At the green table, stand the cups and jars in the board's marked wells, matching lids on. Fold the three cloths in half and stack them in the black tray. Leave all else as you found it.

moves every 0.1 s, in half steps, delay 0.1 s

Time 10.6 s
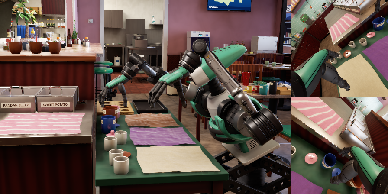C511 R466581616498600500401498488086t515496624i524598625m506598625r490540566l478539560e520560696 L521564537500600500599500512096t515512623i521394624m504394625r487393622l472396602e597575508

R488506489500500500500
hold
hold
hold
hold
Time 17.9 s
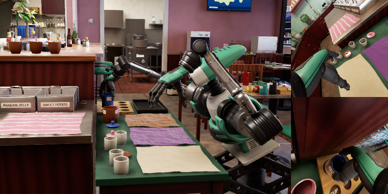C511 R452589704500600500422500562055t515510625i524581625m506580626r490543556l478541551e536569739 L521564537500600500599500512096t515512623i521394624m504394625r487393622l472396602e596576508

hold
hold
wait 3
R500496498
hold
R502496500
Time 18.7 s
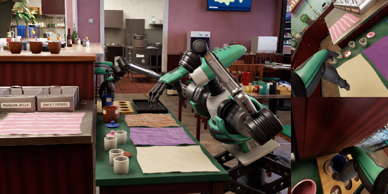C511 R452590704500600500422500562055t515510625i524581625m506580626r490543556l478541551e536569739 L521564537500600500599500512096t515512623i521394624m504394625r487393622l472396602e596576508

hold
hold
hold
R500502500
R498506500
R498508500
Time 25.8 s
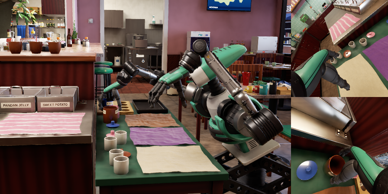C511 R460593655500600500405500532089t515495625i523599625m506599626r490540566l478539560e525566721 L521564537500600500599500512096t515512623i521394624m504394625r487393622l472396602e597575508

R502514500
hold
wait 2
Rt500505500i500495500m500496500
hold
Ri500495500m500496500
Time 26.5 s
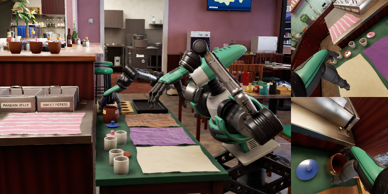C511 R460597656500600500405500532087t515496625i523598625m506598626r490540566l478539560e524568721 L521564537500600500599500512096t515512623i521394624m504394625r487393622l472396602e597575508

Rt500504500i500495500m500496500
Rt500504500i500495500m500496500
Rt500504500i500495500m500496500
Rt500504500i500495500m500495500
Rt500504500i500495500m500495500
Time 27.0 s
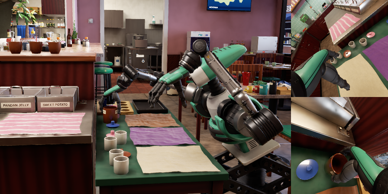C511 R460597656500600500405500532071t515503625i523588625m506591626r490540566l478539560e524568721 L521564537500600500599500512096t515512623i521394624m504394625r487393622l472396602e597575508

Rt500504500i500499500m500495500
Rt500499500m500495500
Rm500495500
Rt500504500i500497500m500498499
Rt500514500i500493500m500496499r500501498l501501498
Rt501523499i500490500m500492499r500500497
Rt501524498i499489499m500490498l501500497
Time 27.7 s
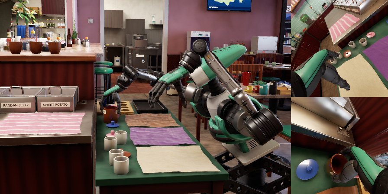C511 R460597656500600500405500532065t515505625i523586625m506585625r490540566l479539560e524568721 L521564537500600500599500512096t515512623i521394624m504394625r487393622l472396602e597575508

Rt501523498i499488500m500489498r500500497l501500497
Rr500500497
Rr500500497l500500498
Ri499487499r500500497l500500498
R500496500
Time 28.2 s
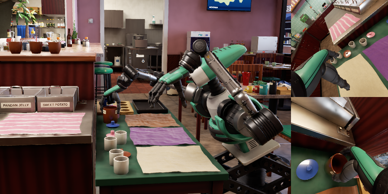C511 R460597656500600500405500532063t515507625i524586626m506585625r490540561l479539555e524568721 L521564537500600500599500512096t515512623i521394624m504394625r487393622l472396602e597575508

R500480500r500501497l500501498
R502460500
R504448501e505474495
R503446503i499488499r499501498l500501498
R501450521500504500500
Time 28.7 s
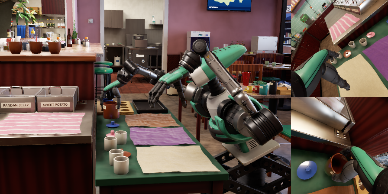C511 R460589656500600500405500532063t515507625i524586625m506585625r491541558l479540553e525565720 L521564537500600500599500512096t515512623i521394624m504394625r487393622l472396602e596575508

R501452539500508500500
R500452551500512502500t502523498r500502499l500501499
R502454556500512500500
R497466567500514500500
R491480582500514500500e522498536
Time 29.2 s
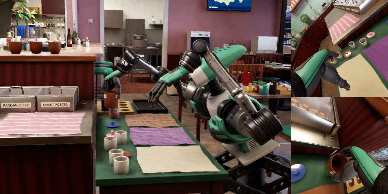C511 R461578666500600500408500539063t515507625i524586625m506585625r490543556l478542551e528561723 L521564537500600500599500512096t515512623i521394624m504394625r487393622l472396602e596576508

R489488592500516500500e525502541
R491490594500516500500e524504538
R491488592502514500500e522508536
R491488592502514500500e521506532
R489488592502516500500e520504527
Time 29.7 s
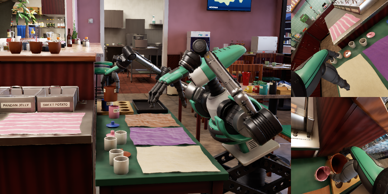C511 R458575689500600500414500551063t516507625i524586625m506585625r490543556l478542551e533562732 L521564537500600500599500512096t515512623i521394624m504394625r487393622l472396602e596576508

R489490592500516500500e519504525
R488494586500514500500e517506522
R488500579500514500500e516510520
R484504576502514500500e511508515
R484504576502512500500e513508515
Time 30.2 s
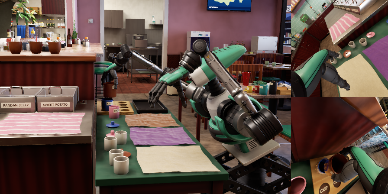C511 R455574711500600499421500562063t516507625i524586625m506585625r490543556l478542551e538564739 L521564537500600500599500512096t515512623i521394624m504394625r487393622l472396602e596576508

R486504577502512500500e509506512
R487508573500512500500e506506510
R487520548
R491536522500504502500
R492546506
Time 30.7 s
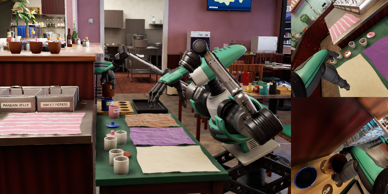C511 R451577727500600500427501568063t516507625i524586625m506585625r490543556l478542551e540566742 L521564537500600500599500512096t515512623i521394624m504394625r487393622l472396602e596575508

R492546506
R493534503
R498522501
R500514500
R500512498
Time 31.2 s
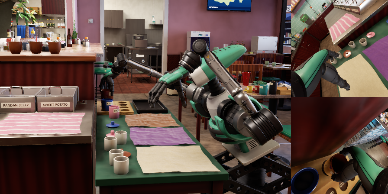C511 R449587728500600500427500569063t516507625i524586625m506585625r490543556l478542551e541570744 L521564537500600500599500512096t515512623i521394624m504394625r487393622l472396602e596576508

R500508498
hold
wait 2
R500502500
R498508500
R498512500
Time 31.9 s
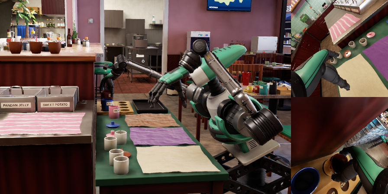C511 R449589728500600500427500569063t516507625i524586625m506585625r490543556l478542551e541571744 L521564537500600500599500512096t515512623i521394624m504394625r487393622l472396602e596575508

R498514500
R498512500
R500510500
R502508500
R502508500
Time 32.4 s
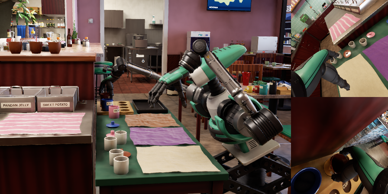C511 R448592728500600500427500569063t516507625i524586625m506585625r490543556l478542551e541572745 L521564537500600500599500512096t515512623i521394624m504394625r487393622l472396602e596576508

R500510500
R500510500
hold
hold
hold
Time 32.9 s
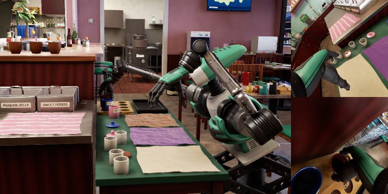C511 R448595728500600500427500569063t515507625i524586625m506585625r490543556l478542551e541573745 L521564537500600500599500512096t515512623i521394624m504394625r487393622l472396602e596575508

Rt501511500i499494500m500495500
Rt501500500i500499500m500499500
Rt500499500i500501500m500501500
Rt500498500i500501500m500502500
Rt500498500i500502500m500502500
R502498500t500498500i500503500m500503500
R502498500t500493500i500509500m500509500r500499504l500498503
Rt500494500i500507500l500499503
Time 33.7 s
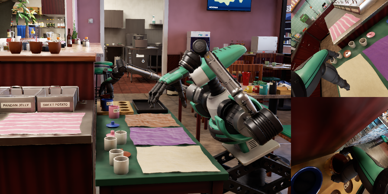C511 R448595728500600500427500569070t516504625i524589625m506588625r490543556l478542551e541573745 L521564537500600500599500512096t515512623i521394624m504394625r487393622l472396602e596576508

Rr500498507l501498506
Rl500500504
Rr500500504
R502488500r500500502l500500502
R502466500r500500502
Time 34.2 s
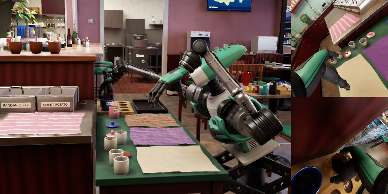C511 R449595728500600500427500569083t515497625i524596625m506596625r490541563l478540557e541573745 L521564537500600500599500512096t515512623i521394624m504394625r487393622l472396602e596576508

R502448500e494478490
R502444499r500500502l501500501e491472484
R508454483500496500500r500499501e494476488
R517476453500488498500
R523486427500482500500l500499501
